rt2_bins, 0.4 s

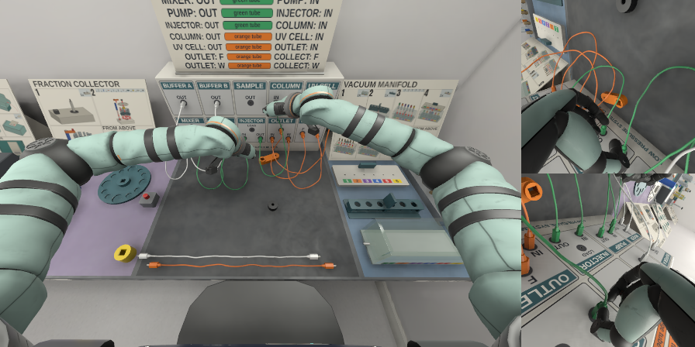R 661 -51 1080, 94 -7 -34, 0 98 -21, 4, tips 15 27 90, 16 50 88, 5 38 53. L 538 71 985, 66 39 -64, -13 90 41, 14, tips 15 -21 90, 14 -57 91, 5 -36 62. Base. Head 0 46. Camera 125 0 1393, 62 0 -78, 0 -100 0

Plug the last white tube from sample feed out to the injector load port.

0 87 125 143 131 140 111 214 127 124 128 127 132 131 128 128 133 112 152 124 124 133 170 213 128 128 128 128 128 128 128 128 128 128 128 128 128 128
